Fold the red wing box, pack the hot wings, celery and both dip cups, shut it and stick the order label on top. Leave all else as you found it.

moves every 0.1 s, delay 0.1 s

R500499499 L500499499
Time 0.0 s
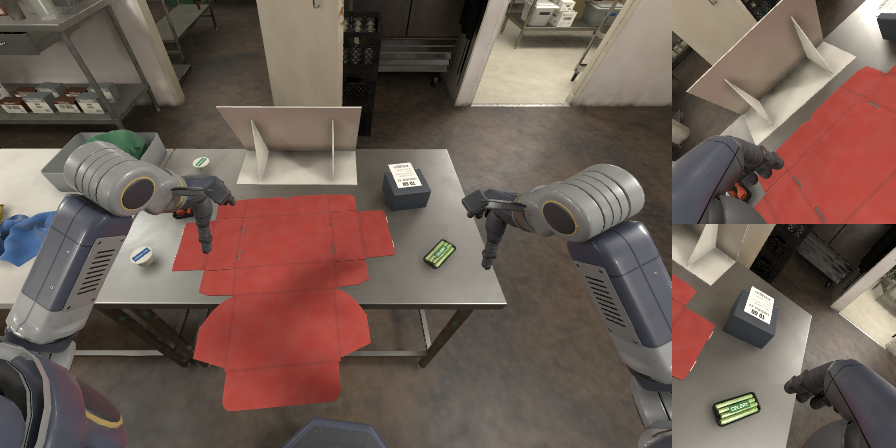C550 R569608335500600500511500599096t515488623i521606624m504606625r487607622l472604602e608604262 L445607343500600500489500401096t515512623i521394624m504394625r487393622l472396602e398605275 E506550

R500502499 L500502499
R500508499e500508500 L500508499e500508500
R500516499e500516501 L500515499e500516501
R500522499e499522500 L500521499e501522500
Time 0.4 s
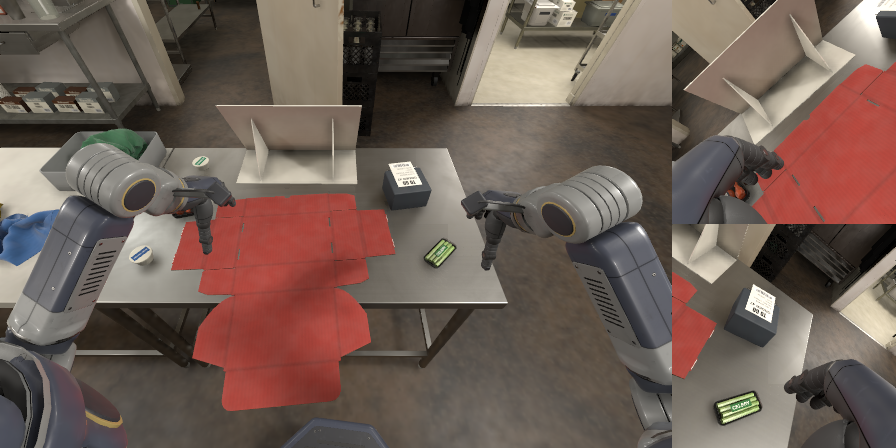C550 R569609335500600500511500599096t515488623i521606624m504606625r487607622l472604602e608604262 L445607343500600500489500401096t515512623i521394624m504394625r487393622l472396602e398605275 E506550

R500524499e498523498 L500524499e502524498
R500522499e499522498 L500523499e501522498
R500519499e500519500 L500519499e500519500
R500518499e500519500 L500518499e500519501
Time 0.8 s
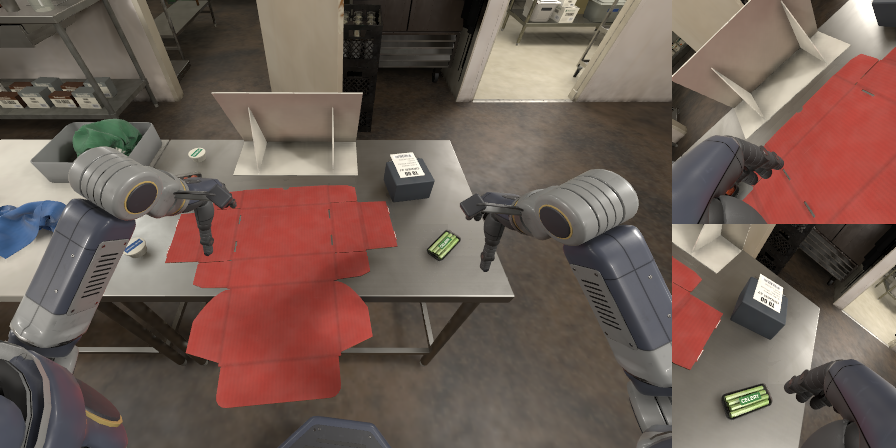C550 R569610335500600500511500599096t515488623i521606624m504606625r487607622l472604602e607604261 L445609343500600500489500401096t515512623i521394624m504394625r487393622l472396602e398605274 E506550

R500518499e500519501 L500518499e500518501
R500518499e500519501 L500518499e499518501
R500516499e501517502 L500516499e499517502
R500511499e502513505 L500511498e498514505
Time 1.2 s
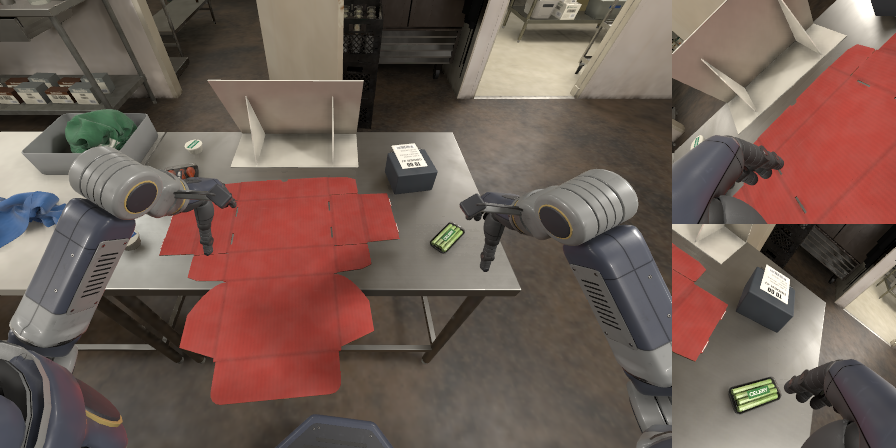C550 R569610335500600500511500599096t515488623i521606624m504606625r487607622l472604602e607604261 L445609343500600500489500401096t515512623i521394624m504394625r487393622l472396602e398605274 E506550

hold
hold
hold
hold
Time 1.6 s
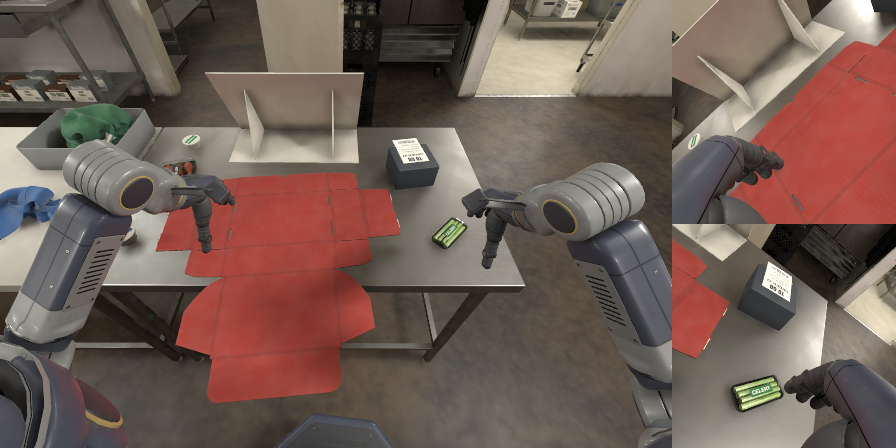C550 R569608335500600500511500599096t515488623i521606624m504606625r487607622l472604602e608604263 L445607343500600500489500401096t515512623i521394624m504394625r487393622l472396602e398605275 E506550

hold
L500500500 B501501501
B507507503
B518516507
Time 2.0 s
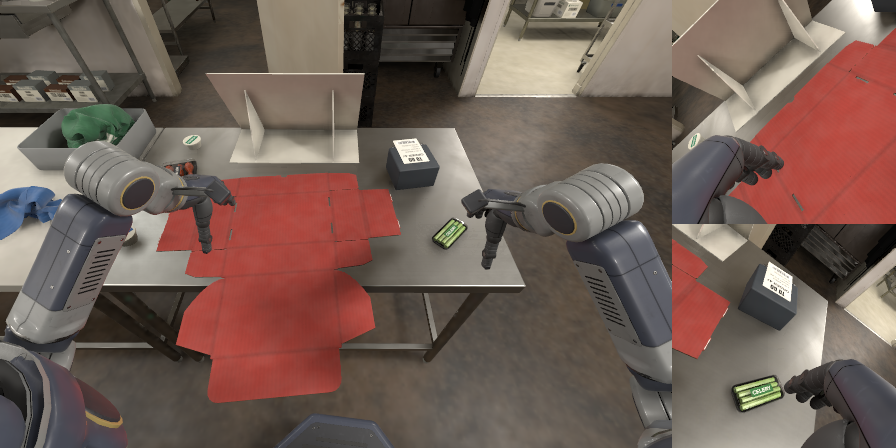C550 R568608336500600500511500599096t515488623i521606624m504606625r487607622l472604602e607604264 L444606344500600500489500401096t515512623i521394624m504394625r487393622l472396602e397605276 E506550

B528524512
B535532516
B541537518
R499499499 B543539518
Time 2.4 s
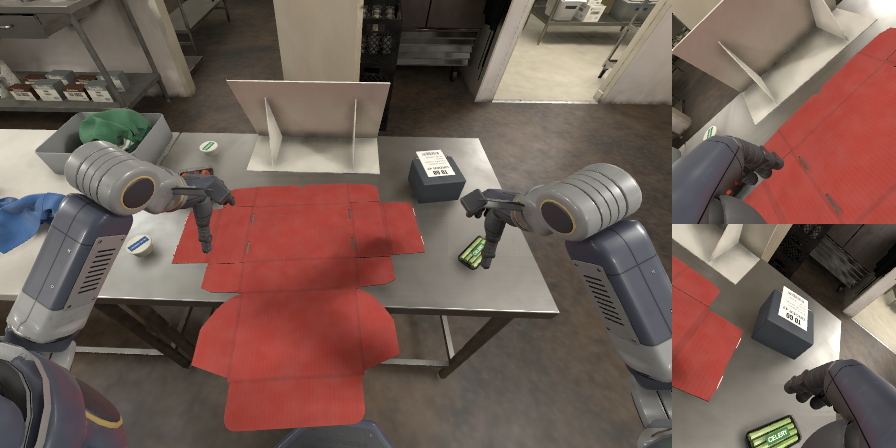C550 R568608336500600500511500599096t515488623i521606624m504606625r487607622l472604602e607604263 L444607344500600500489500401096t515512623i521394624m504394625r487393622l472396602e397605276 E506550

B541537518
B537534516
B531528513
B522520510
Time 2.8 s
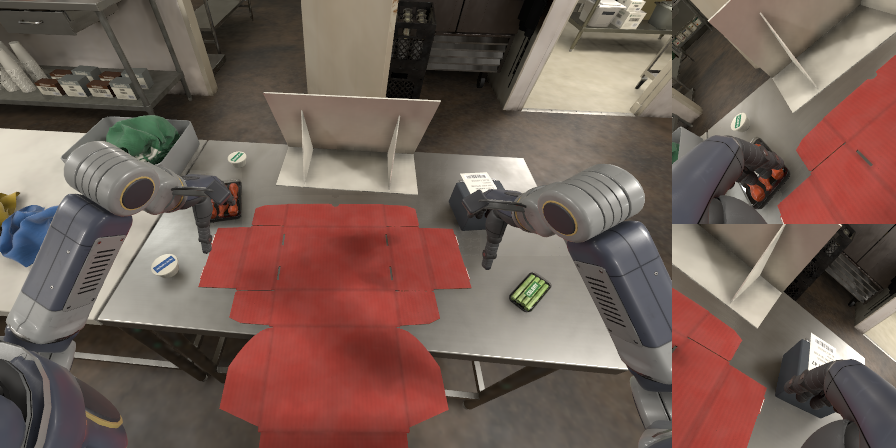C550 R569608335500600499511501599096t515488623i521606624m504606625r487607622l472604602e610604259 L445607343500600500489500401096t515512623i521394624m504394625r487393622l472396602e400605273 E506550

B512510506
hold
hold
hold
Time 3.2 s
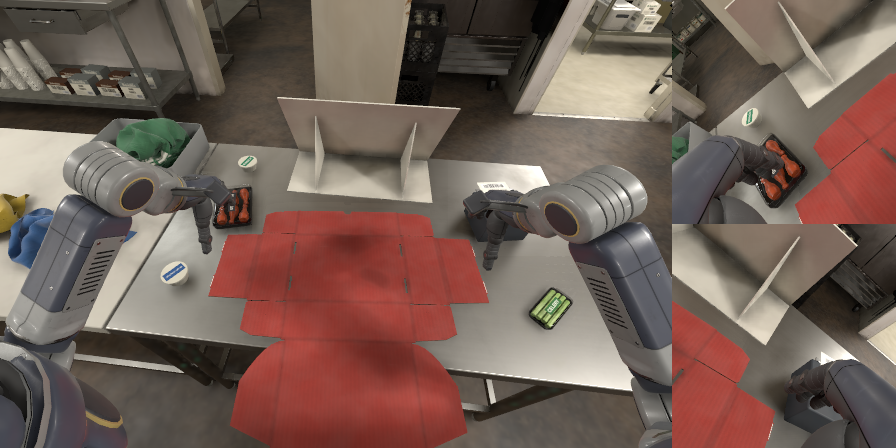C550 R569608335500600500511500599096t515488623i521606624m504606625r487607622l472604602e608604262 L445607343500600500489500401096t515512623i521394624m504394625r487393622l472396602e398605275 E506550

hold
hold
hold
hold
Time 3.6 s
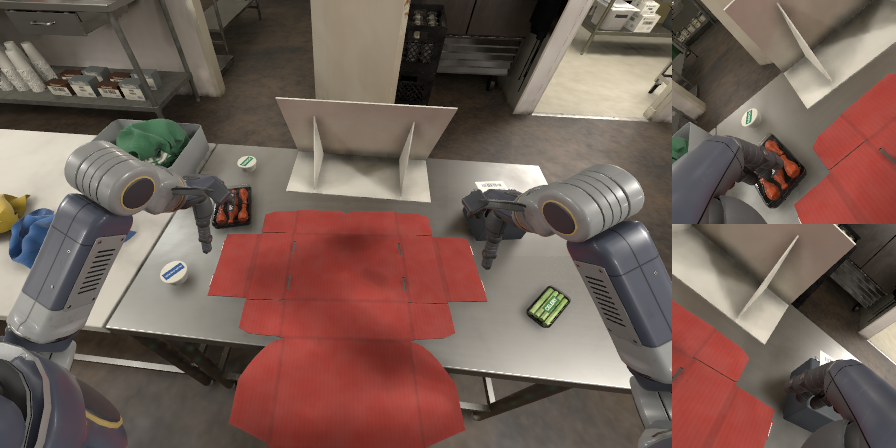C550 R569608335500600500511500599096t515488623i521606624m504606625r487607622l472604602e608604262 L445607343500600500489500401096t515512623i521394624m504394625r487393622l472396602e398605275 E506550

hold
hold
hold
E495504
E482514
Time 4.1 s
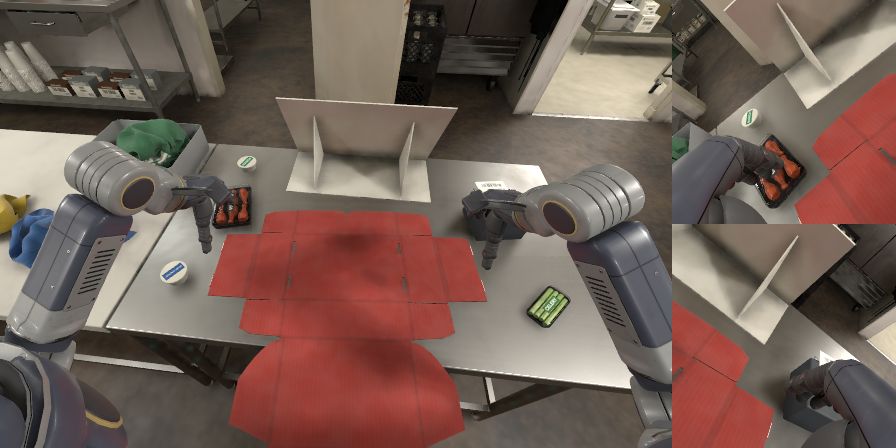C550 R569608335500600500511500599096t515488623i521606624m504606625r487607622l472604602e608604263 L444607343500600500489500401096t515512623i521394624m504394625r487393622l472396602e398605275 E506550

E473522
E476520
hold
hold
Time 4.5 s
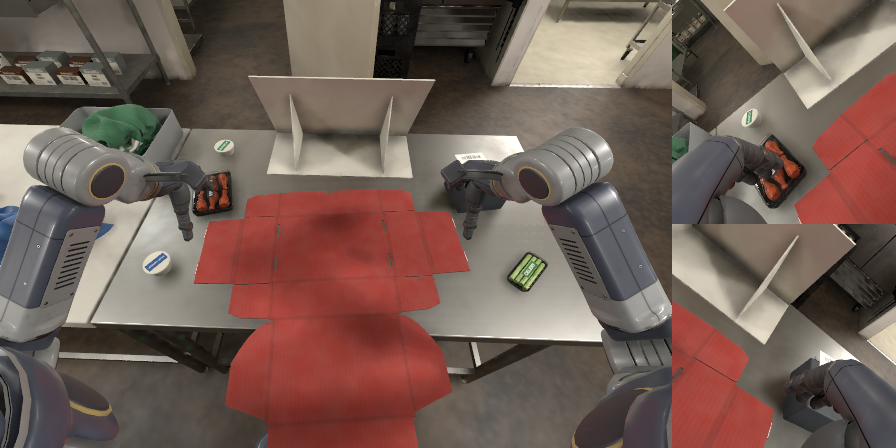C554 R560607342500600500503500600096t515488623i521606624m504606625r487607622l472604602e605602273 L435606339500600500497500400096t515512623i521394624m504394625r487393622l472396602e394603267 E501554

hold
hold
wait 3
Li499500500m500504500
Li498500500m500524497r500516501l500505502
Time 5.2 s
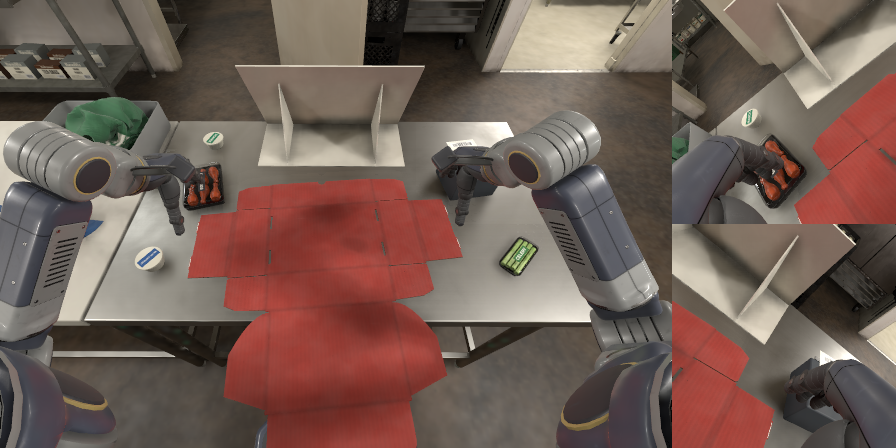C555 R557607343500600500501500600096t515488623i521606624m504606625r487607622l472604602e604602275 L433605338500600500499500400096t515512623i521394624m504394625r487393622l472396602e394603265 E500555

Li496500500m501551480r500543492l502529507
Li495500500m502556456r502563465l506558492
Lm502536456r503549448l507559464
Lm501513472r502524457l505535455
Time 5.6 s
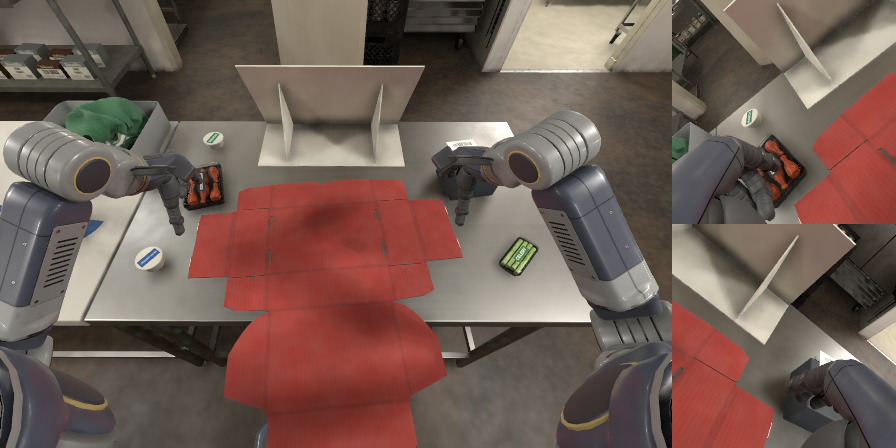C555 R557607343500600500501500600096t515488623i521606624m504606625r487607622l472604602e604602275 L433605338500600500499500400074t515512623i517395624m505451595r488449602l475441604e394603265 E500555

Lr501504479l501508465
Lm500501495l500500488
Lr500500498l501500498
Ri499500500m500496500 Lr500499496l501500497
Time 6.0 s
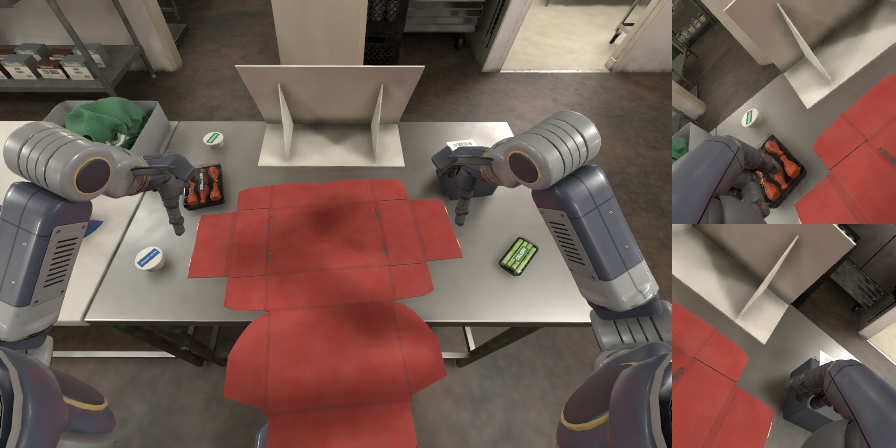C555 R557607343500600500501500600096t515488623i521606624m504606625r487607622l472604602e604602275 L433605338500600500499500400071t515512623i515396624m506456575r490460570l479462563e394603265 E500555

Ri497500500m500476497r500484501l500495502 Ll500499497
Ri496500500m501449480r500456492l502471507 Lr500500498
Ri495500500m502444456r502437465l506442492 Lr500500499
Rm502464456r503451448l507441464
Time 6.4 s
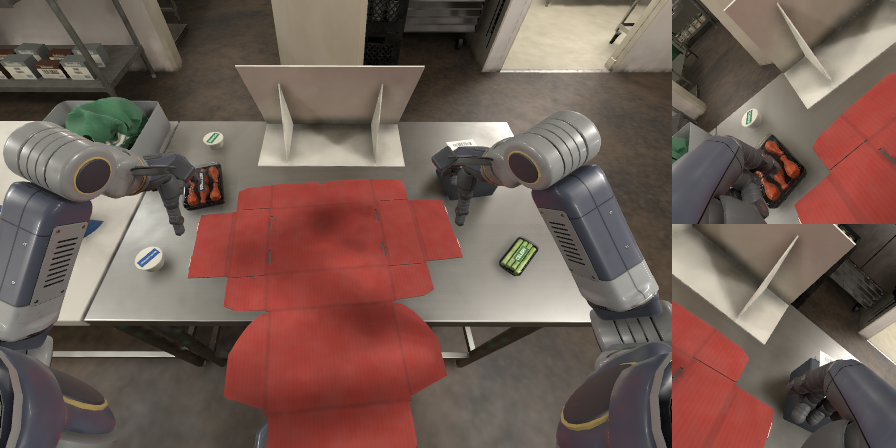C555 R557607343500600500501500600078t515488623i517605624m505557606r488562613l473574609e604602275 L433605338500600500499500400071t515512623i515396624m506457575r490460566l479461560e394603265 E500555

Rm501487472r502477456l505465455
Rm501497491r501496479l501492465
Rm500499495l500500488
Rr500500498l501500498
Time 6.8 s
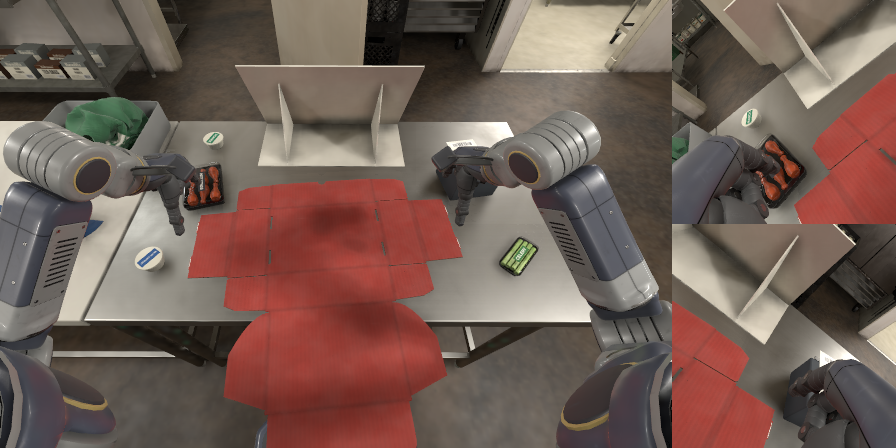C555 R557607343500600500501500600072t515488623i515605624m506543577r490539570l478539562e604602275 L433605338500600500499500400071t515512623i515396624m506457575r490460566l479461560e394603265 E500555

Rr500501496l501500497
Rl500501497
Rr500500498
R499501503501497501500t500508502i500490502 L501501502501503500500t500492501i500508501
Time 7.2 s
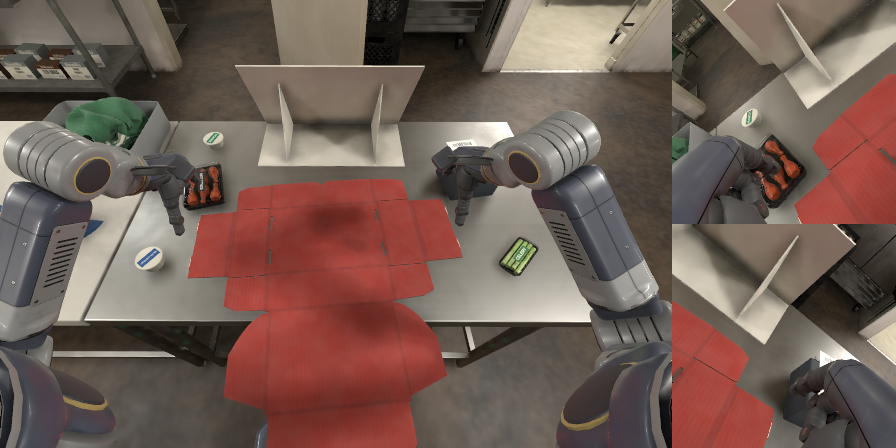C555 R557607343500600500501500600072t515488623i515605624m506544575r490540566l479539560e604602275 L433605338500600500499500400071t515512623i515396624m506457575r490460566l479461560e394603265 E500555

R496504509502490502500t500512502 L503504508504508499500t500488501i500512501
R494507514503485502500t500511501i500491501 L504507513506513499500t500487501i500511500
R493508517504483502500i500495500r500501500 L505509515506515499500t500496501i500499500
R493508518505483503500i500496500 L506509516507515499500t500482501i500513501m500500497r500500498l500500498
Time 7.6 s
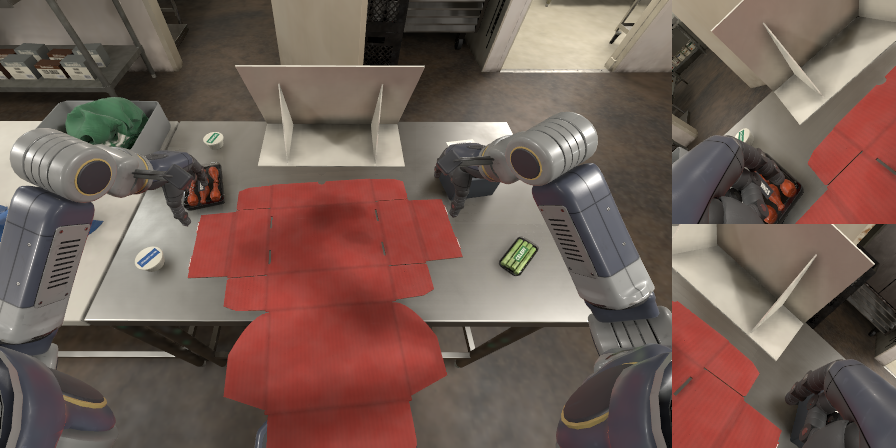C555 R555610350497600503481496598054t515500625i515594625m506544575r490540566l479539560e603604274 L435608344502600507482507402053t515500625i515408626m506457575r490460566l479461560e395606263 E500555

R493508518505482504500i500499500 L505509516507516499500t500495500i500505500m500500499r500499500l501500500
R493508517505482503500t500509501i500491501m500500499r500500499l500500499 L505509516507516499500t501482499i501519499m500500498r500500498l500500498
R493508518505483503500t500503500i500498500r500499500l501500500 L505508516507516498500t501474496i502525495m500500497r500500497l500500497
R493508518504483503500t500507500i500493500r500500499l500500499 L505508516507516498500t500504500i500495499m500500501r500500501l500500501
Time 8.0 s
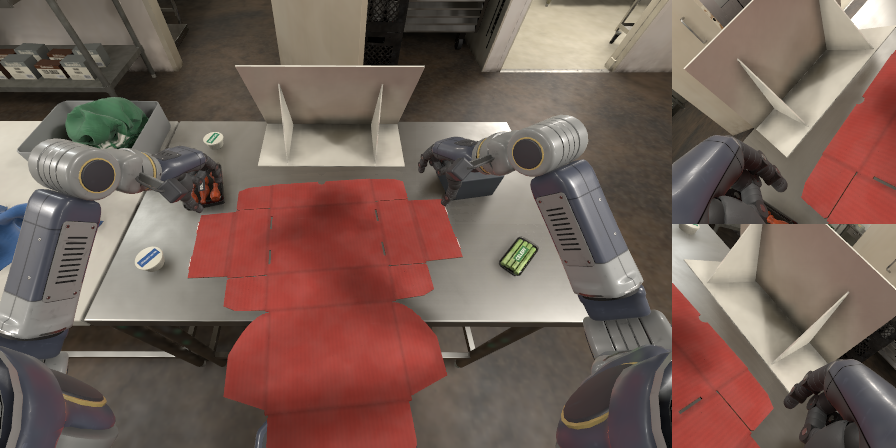C555 R552613357492599508458489590048t515504625i515589626m506544574r490540566l478539559e602605273 L437612351505599515461516409033t516487625i516421626m506457573r490460565l479461558e397608261 E500555

R492508518504482503500t500498499i500503499r500500501l500500501e499495509 L504509516507515499500t499516500i499483500r500500502l500500502e501500502
R493508518505482503500m500500501 L505509516507515499500m500500502r500500502l500500502e500499504
R493508518505482503500 L505508516507516499500m500500501r500500501l500500501
R493508518505482503500 L505508516507516498500m500500501
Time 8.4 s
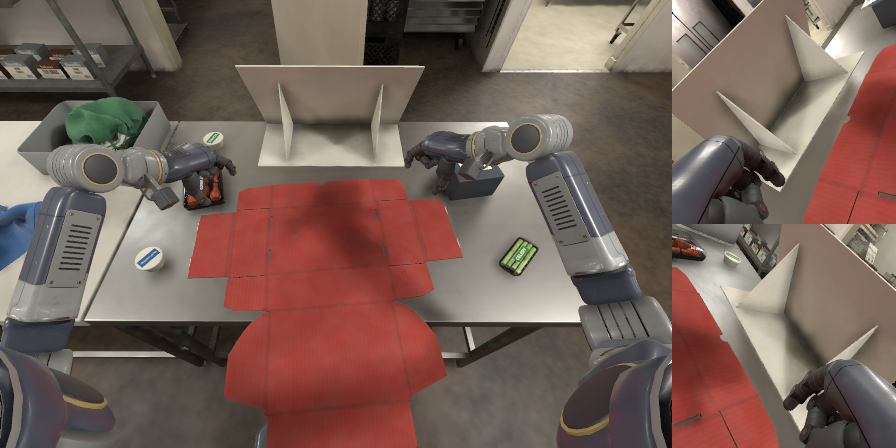C555 R548617367484598511433481572048t515504624i515590625m506543574r490540567l478539560e601603279 L440616360513596523439526425048t515496625i515410626m506457573r490460566l478461559e398608264 E500555

R493507518505482503500 L504509517508515498500
R493508518504483503500r500500499 L504509517508515499500
R493508518504483503500 L505509516507516499500
R493512517505483503500 L505513515506515499500
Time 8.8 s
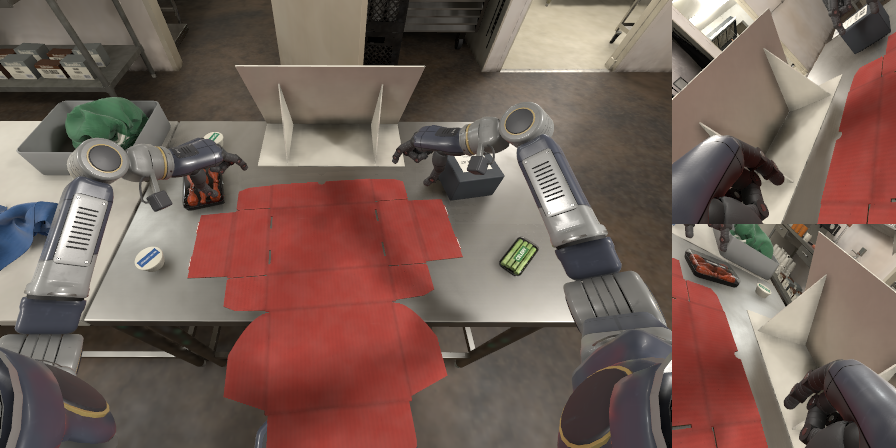C555 R545621375477597511419475553049t515503624i515590625m506544575r490540566l478539560e598601285 L442620367521594529426534443050t515498624i515409626m506457574r490460566l478461560e399608267 E500555

R493518516504484503500 L503521513506512499500
R495523512503488502500 L502525508505509499500
R498526506502494501500 L502525503e506503503
R500526500501498500500 L501524500
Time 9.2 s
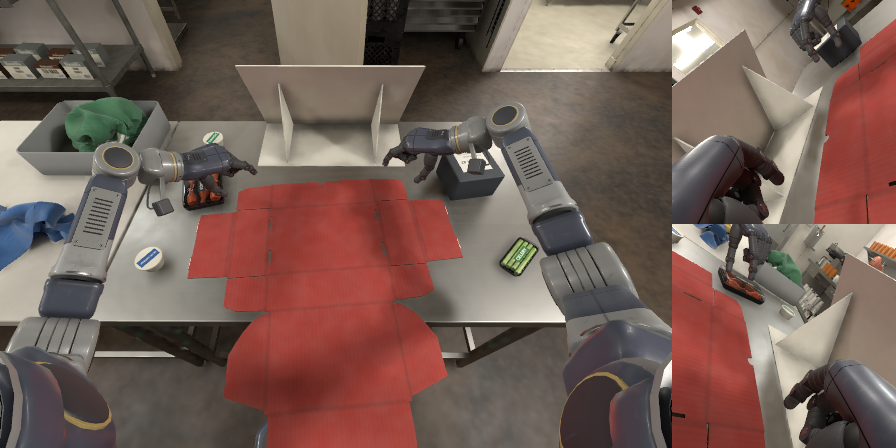C555 R542630381471595510411469534049t515503624i515590625m506544575r490540566l478539560e591597294 L443630372527591531418539458050t515498624i515409626m506457574r490460566l478461560e403608273 E500555

R500525498 L500523499500500501500
R501519499 L500517499
R500508500 L500507499
R500501499
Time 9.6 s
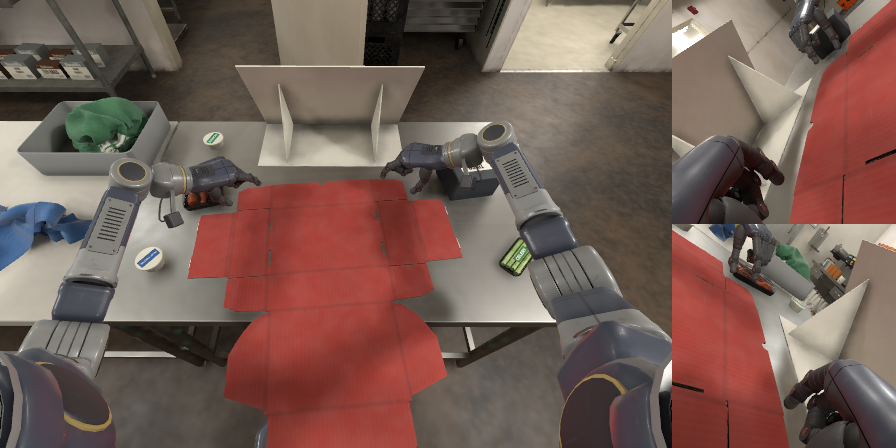C555 R542640381471595510411469533049t515503624i515590625m506544575r490540566l478539560e588600294 L444639372527591531418539459050t515498624i515409626m506457574r490460566l478461560e405611272 E500555

hold
hold
hold
hold
R500498498 L500499499
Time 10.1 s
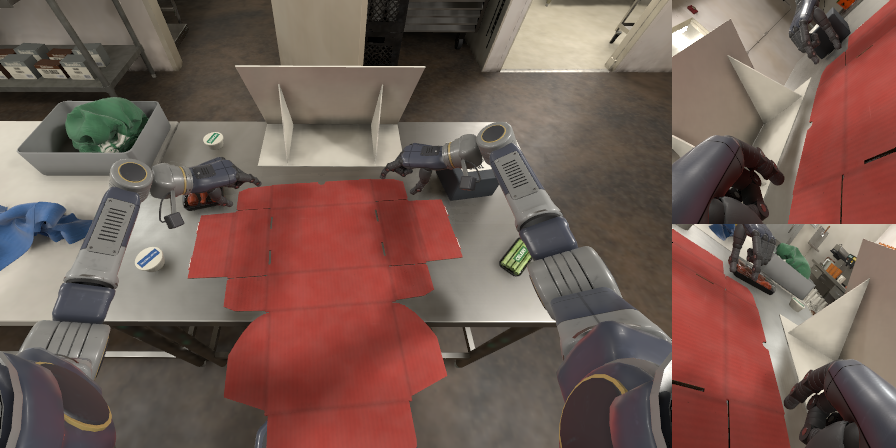C555 R542640381471595511411469533049t515503624i515590625m506544575r490540566l478539560e588600294 L444639372527591531418538459050t515498624i515409626m506457574r490460566l478461560e405611272 E500555

hold
hold
hold
R500500499
R500502499 L500501498
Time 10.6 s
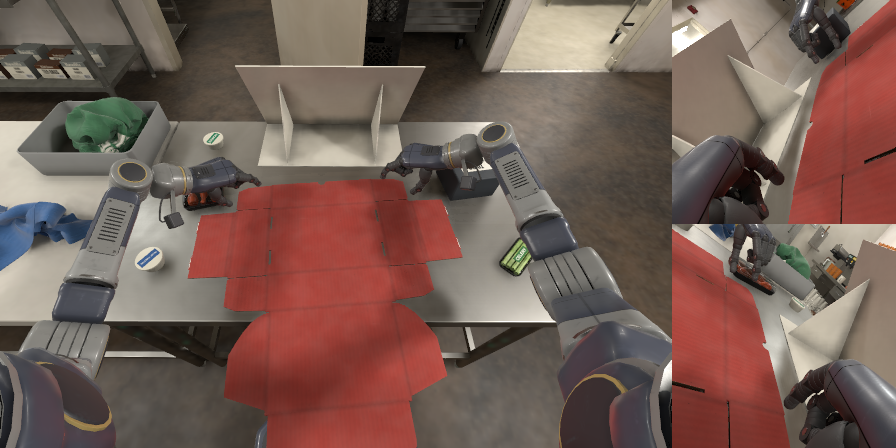C555 R542639381471595511411469533049t515503624i515590625m506544575r490540566l478539560e588600294 L443639372527591531418538459050t515498624i515409626m506457574r490460566l478461560e405611272 E500555

R500503498 L500503498
R500504498 L501504498
R500504498 L501504498
R499504498 L500504498
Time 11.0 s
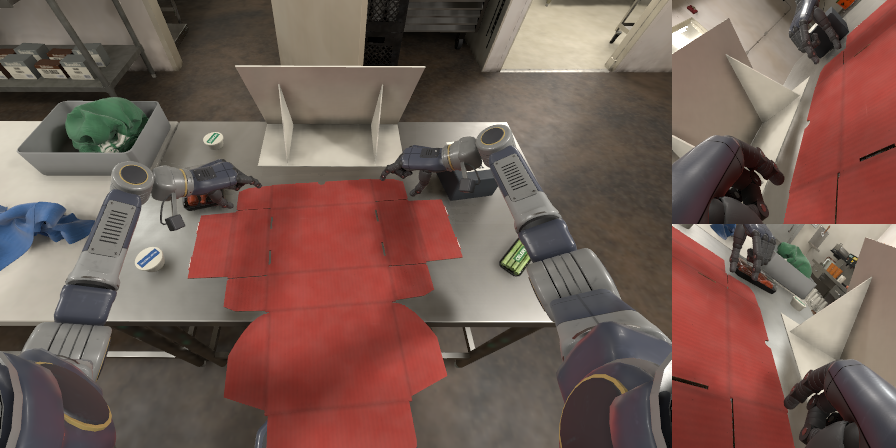C555 R542641381471595511411469533049t515503624i515590625m506544575r490540566l478539560e587601294 L444640372527591531418538459050t515498624i515409626m506457574r490460566l478461560e406611272 E500555

R499504498 L500504499
R500504498 L500504499
R500499499 L500499499
hold
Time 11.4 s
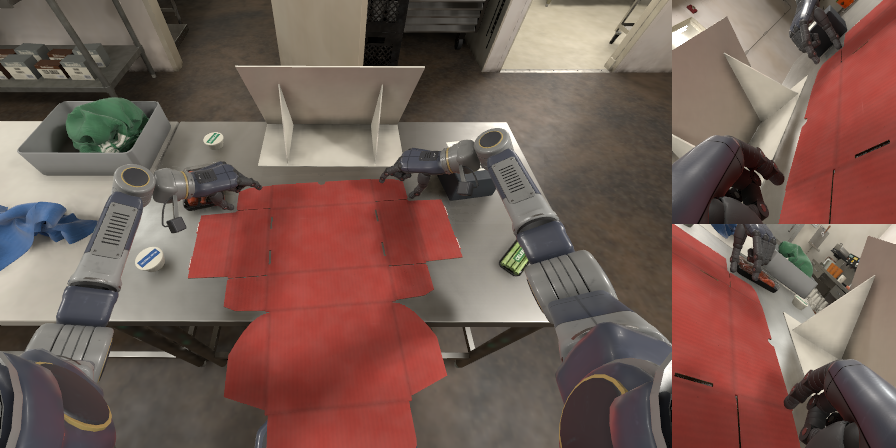C555 R542642380471595511411469533048t515504624i515590625m506544575r490540566l478539560e587602294 L443641372526591532418538458049t514497624i515409626m506457574r490460566l478461560e406612272 E500555

hold
hold
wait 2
R498499497 L504500497
R497498494 L507500495501500499500
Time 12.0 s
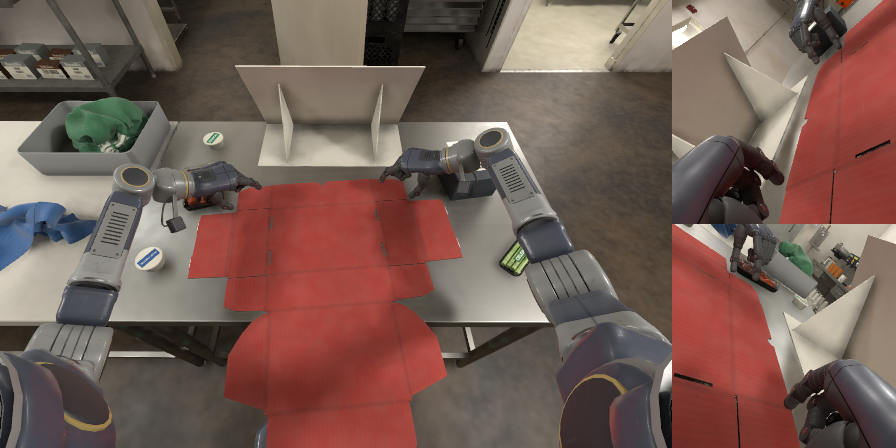C555 R541642380471595511411469533049t515503624i515590625m506544575r490540566l478539560e587602293 L444641372527591531418538459049t515497624i515409626m506457574r490460566l478461560e406612271 E500555

R502498490 L509500495
R507499487 L512500497t501500500
R514500483 L517500498
R518500481 L519500499t502500500
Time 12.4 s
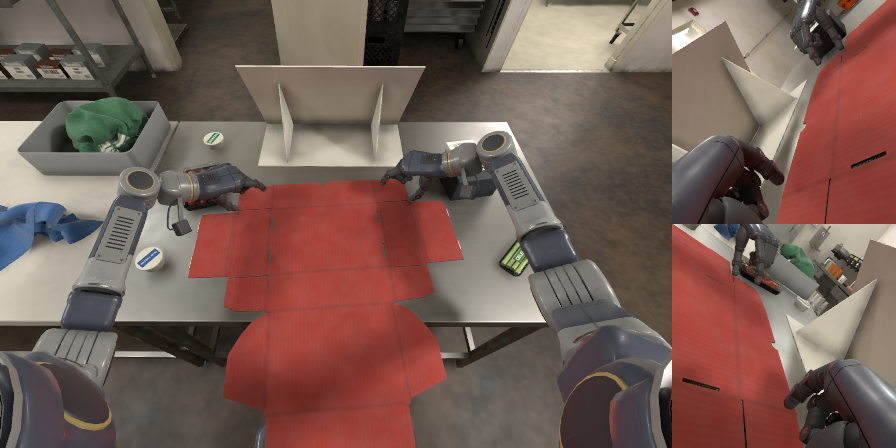C555 R543642376471595511411469533049t515503624i515590625m506544575r490540566l478539560e590605288 L448641371527591532418539459049t514497624i515409626m506457574r490460566l478461560e408614270 E500555

R517500483 L517500499
R512499487 L512500499
R506499493 L506500499t503500500
hold
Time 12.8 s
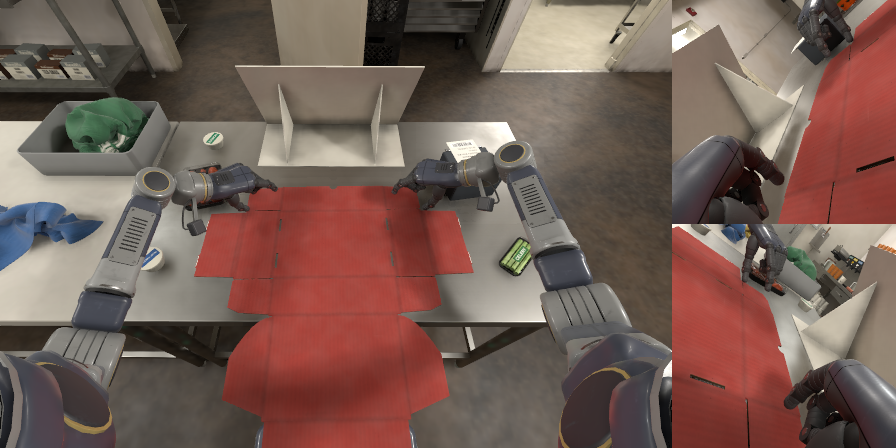C555 R549642370471595511411469533049t515503624i515590625m506544575r490540566l478539560e592607283 L454641370527591532418539459049t514497624i515409626m506457574r490460566l478461560e409615271 E500555

hold
R502492502t500501499i500497496 L496489501500500500500t502499499i500501498
R506486504500500499500t501507494i501488483 L493480504499501501500t502493494i500509487
R507486506499498496500t501512485i501488483 L491485506495505504500t500488485i500511483
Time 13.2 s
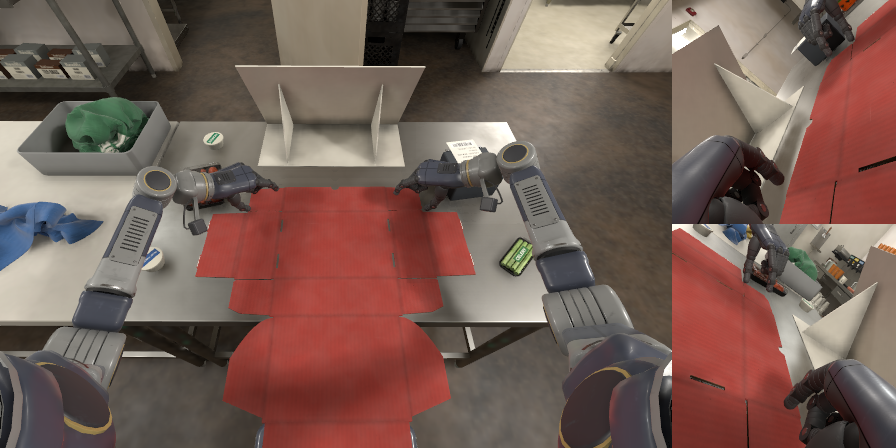C555 R550640370471595510411469533046t515504624i515588623m506544575r490540566l478539560e593606284 L453638371527591532417539459048t516496624i515411625m506457574r490460566l478461560e408613272 E500555

R506491507498496493500t501511484i501492487 L491498507491509508500t499489484i501510485
R506500510497496491500t499502491 L492505509489510509500t499497491i501503492
R505508511497495490500t499500497i500500499 L493508509489510509500t499500497i500499500
R503512509498496491500t499502499i500497499m500500499l501500499 L494510507490510509500t500497499i500503499m500500499r500500499l501500499
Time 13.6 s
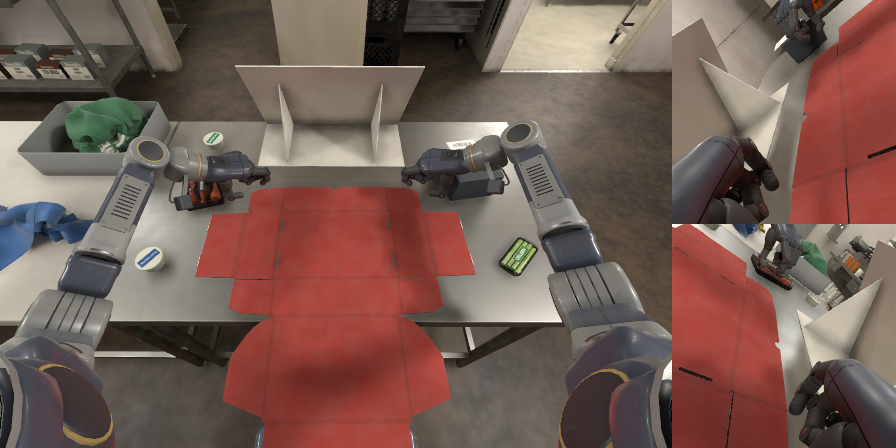C555 R554638374481598506406481529030t516515609i516576607m506544575r490540566l478539560e593598292 L449638374519597515409523466031t516485609i516422608m506457574r490460566l478461560e405601287 E500555

R501515505498497493500t501503497i499500500 L495512506491509508500t500498498i500501500m500499500r499500500l501500500
R498515502t500502500i500498500 L499515503495505505500t500496499i500504498m500500499r500500499l500500499e508485520
R497513500t501500499i500502501 L503516500t500500499i500499500m500500501r500500501l500500501e505496509
R498508498m500500501 L502510499500500501500e505502503
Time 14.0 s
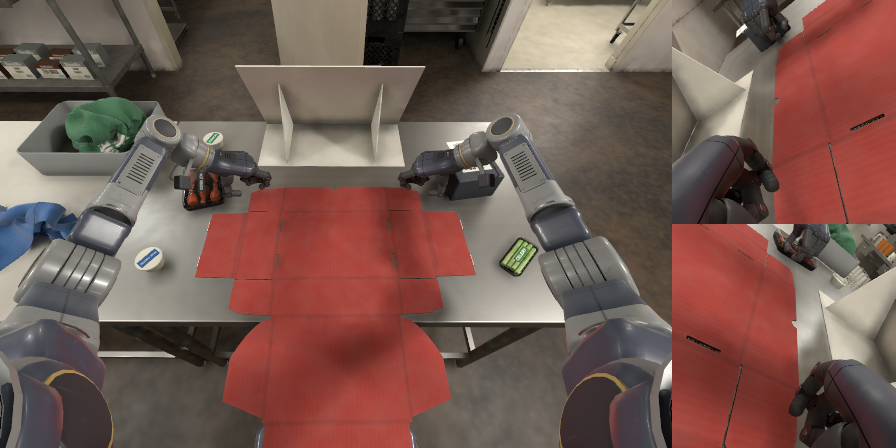C555 R554645376489599502404489525027t516517607i516575607m506544574r490540566l479539559e590597295 L448645376511599503404511474027t516482608i516424607m506456574r490460566l479461559e408595295 E500555

R499502498 Li500499500
R500499499501500499500
hold
R500499499500500500500
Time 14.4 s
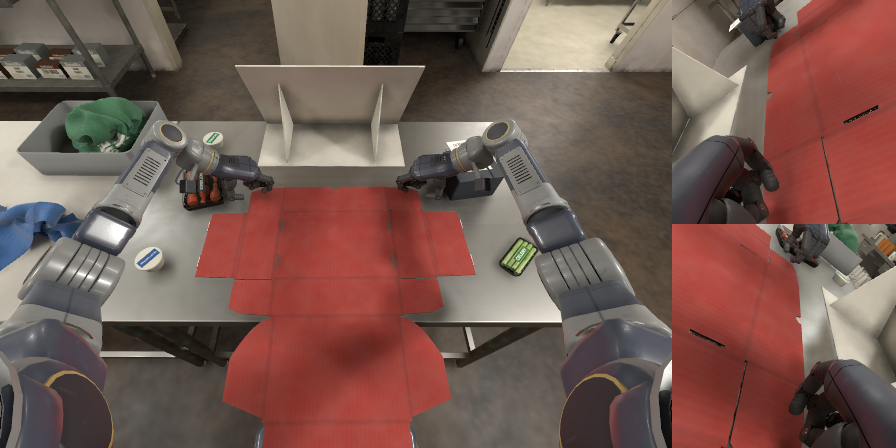C555 R554646376490599503404489525028t517517607i516577608m506544575r490540566l479539559e590597295 L448646376510599503404511474028t516483607i516423608m506456575r490460567l479461560e409595295 E500555

hold
hold
R498505499 L502505499
R496509499 L504509499
R494507499 L506507499
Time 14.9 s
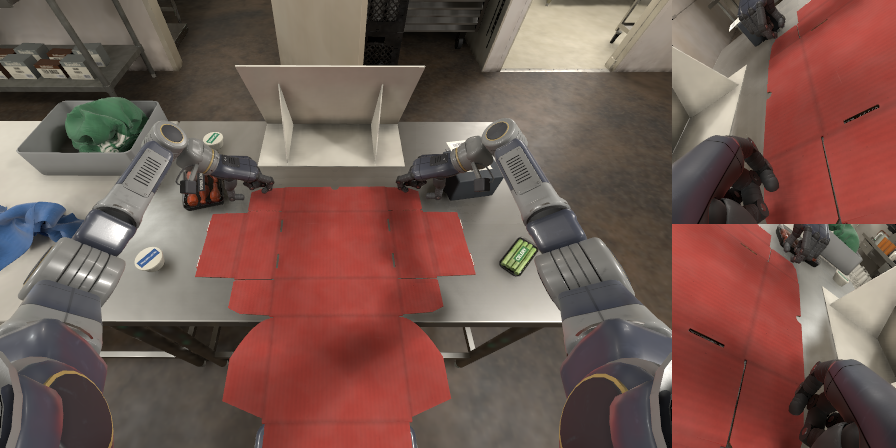C555 R553647376490599503404489525029t517517607i516577608m506544575r490540566l479539559e589597296 L448647376510599503404511474028t516483607i516423607m506456575r490460567l479461560e409596295 E500555

R493503499e498498502 L506503499
R494501499 L506501499
R495499499 L506500499
R496498499 L504499499
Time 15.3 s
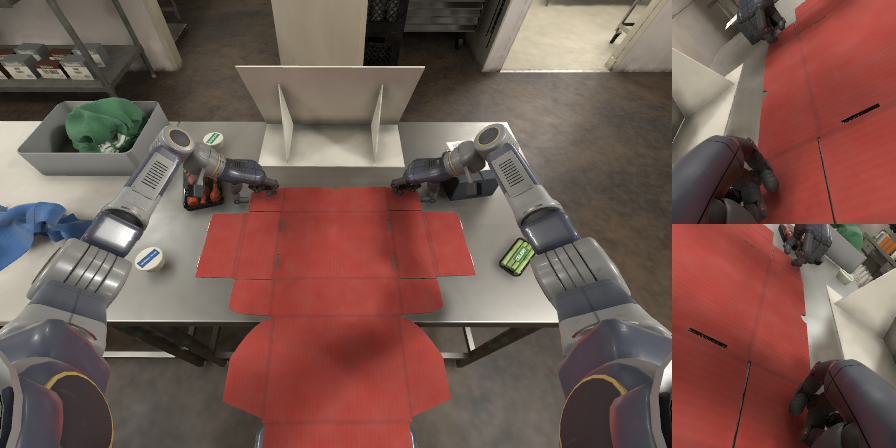C555 R551650377490599503404490525029t516516607i516577608m506544575r490540566l479539559e588598296 L451650376510599503404511474028t515483607i516423607m506456575r490460567l479461560e411597296 E500555

R497497499t500501500 L503497499t500499499
R498494499t500502499 L503494499
R497490499 L503490499t501498499
R495484498 L505485499
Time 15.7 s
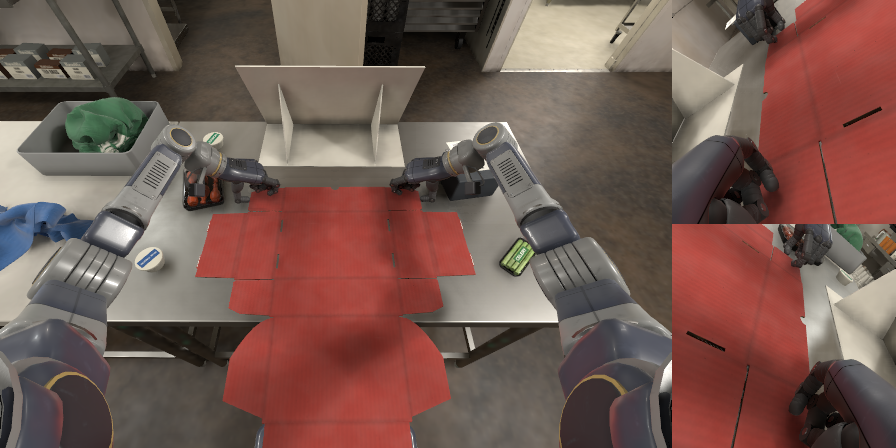C555 R550648376490599503404490525030t516515607i516577608m506544575r490540566l479539559e589597296 L452648376510599503404510474029t515484607i516423607m506456575r490460567l479461560e410596295 E500555

R493480498t500503499 L508480499500500499500t502498499
R489478499t501503498 L511478498
R487479499 L513479498t502497498
R486483499t501504498 L514483499
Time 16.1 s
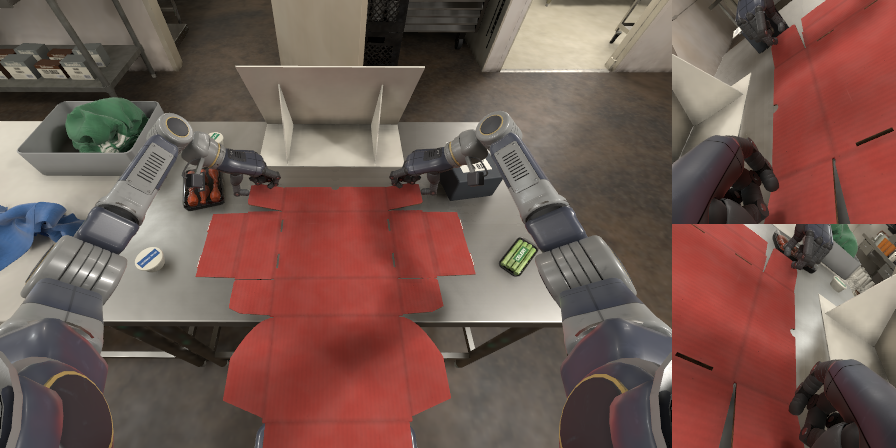C555 R548640377490599503404490525029t515516607i516577608m506544575r490540566l479539559e590596297 L454640376510599503404511474030t515484607i516423607m506456575r490460567l479461560e409594296 E500555

R488488499 L512487499t502497498
R498492499 L502492499t502497498e497495502
R510498499t501502499 L490498499
R518510499500501501500t501499500 L482510499500500499500t500501500
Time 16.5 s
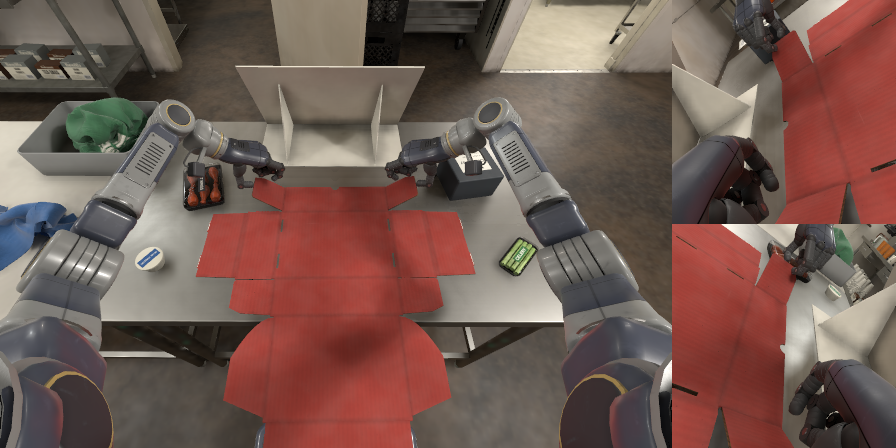C555 R546635377490599503404490525026t516519606i516577608m506544575r490540566l479539559e590594297 L456635376510599503404511474026t517481606i516423607m506456575r490460567l479461560e408592297 E500555

R518521498501500502500t500498501e501502497 L482521498501500498500
R513527498501500502500e498504498 L487527498501500498500t499503501
R507526499501500502500e495505500 L493526499501500498500
R500519499t500499500 L500518499
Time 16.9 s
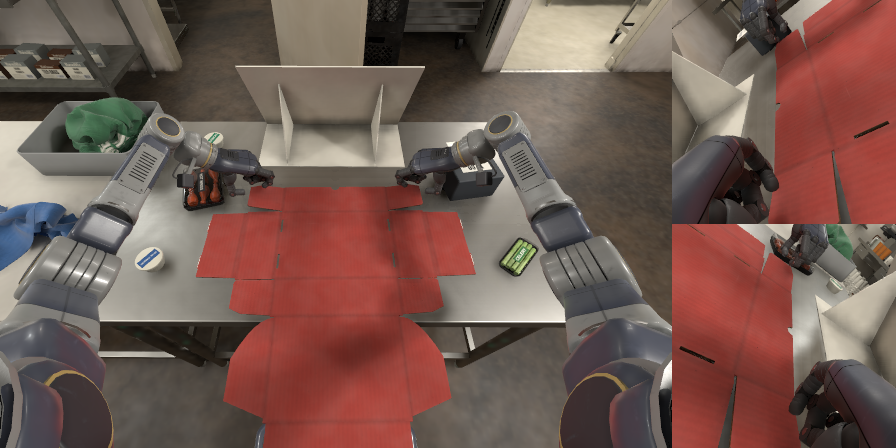C555 R553643376488599503404487525027t516518606i516577608m506544575r490540566l479539559e591596295 L449643376513599504404513474027t517482606i516423607m506456575r490460567l479461560e408595295 E500555

R496509499 L505509499
R490502499500500501500 L511503499500500499500
R484499499501500502500 L515500499500500498500
R482498499501500503500 L517497499501499497500
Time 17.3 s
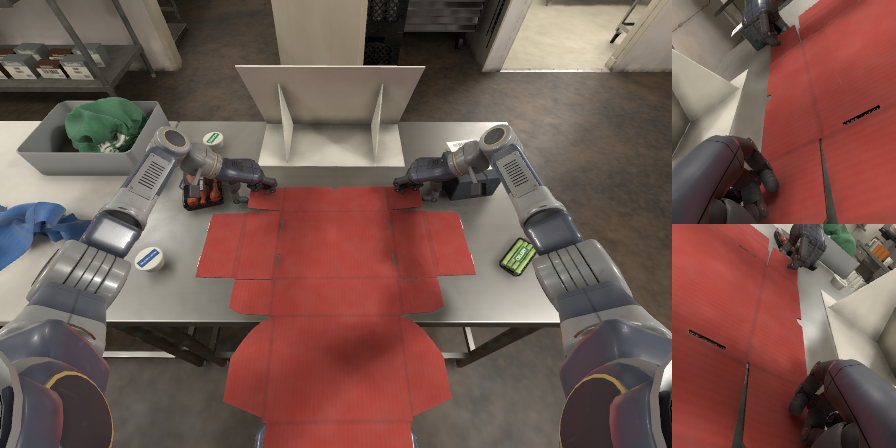C555 R550649377486599504404485525028t516517606i516577608m506544575r490540566l479539559e588598295 L452649376515599504405516475028t517483607i516424607m506456575r490460567l479461560e411597295 E500555

R483495498501500504500 L517494499502500496500
R486485498501500505500 L514485498502500496500
R488475499501500505500 L512476498501500496500
R485470498501500504500 L515471498501500495500e497495502
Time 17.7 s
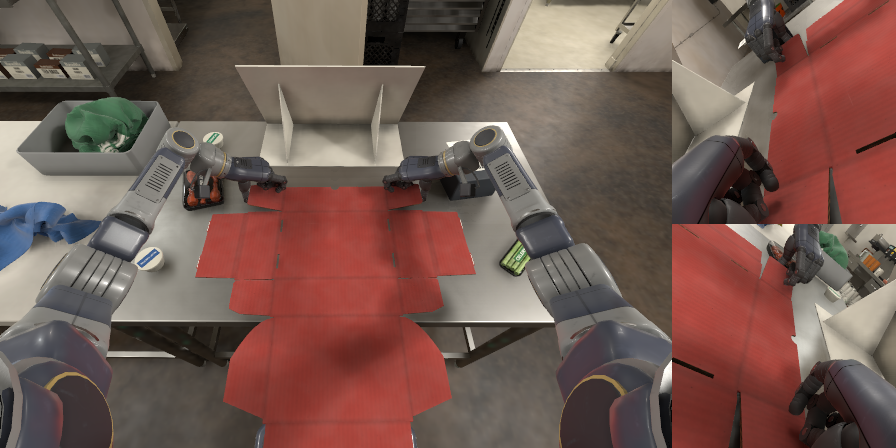C555 R543644376479598505405479525029t516517607i516577608m506544575r490540566l479539559e587600295 L459644376520598506406521474029t516484607i516424607m506456575r490460567l479461560e411599294 E500555

R484470499502500504500 L517470499501500495500t500499500
R478475499502500506500 L522475499502500495500
R471483499501500507500e494501503 L529483499502500494500
R467493498501500506500 L533493499501500493500
